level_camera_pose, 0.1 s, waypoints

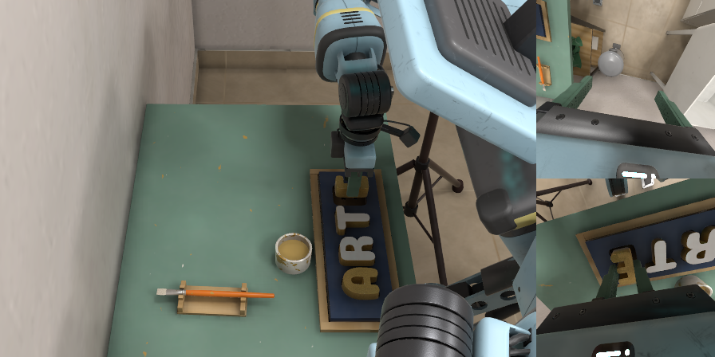R 168 959 882, 1 100 0, 0 0 -100, 28. L 124 686 275, 0 100 0, 2 0 -100, 110. Base. Camera 1016, 1 73 68, 100 -2 0
R542740470501600500500500400028 L531671319500600500502500400110 B500500500

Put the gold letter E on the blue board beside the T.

R542740470501600500501500400026
